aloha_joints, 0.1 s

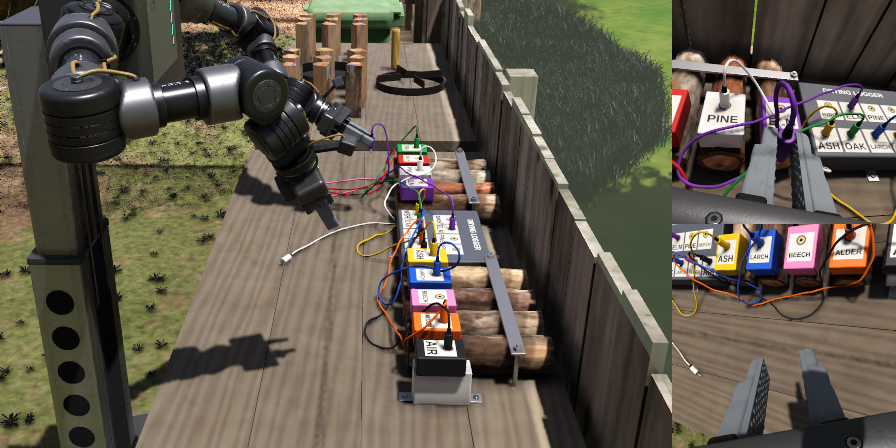R joints 70 78 -69 115 -62 5 -69, 477 -401 1145, 33 41 -85, 33 -89 -30, 27. L joints 49 57 -99 121 33 -49 -121, 546 266 1048, 87 -19 -45, -21 -98 1, 13. Torso joints 917. Base. Camera 537 -1652 1701, -3 91 -42, 100 4 0
[0.856, 0.992, -1.721, 2.109, 0.582, -0.850, -2.108, 0.11, 1.228, 1.367, -1.207, 2.012, -1.084, 0.093, -1.204, 0.24, 0.917, 0.000, 0.000, 0.000]

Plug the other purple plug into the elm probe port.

[0.872, 0.987, -1.717, 2.091, 0.548, -0.847, -2.076, 0.00, 1.228, 1.367, -1.207, 2.012, -1.084, 0.093, -1.204, 0.24, 0.917, 0.000, 0.000, 0.000]
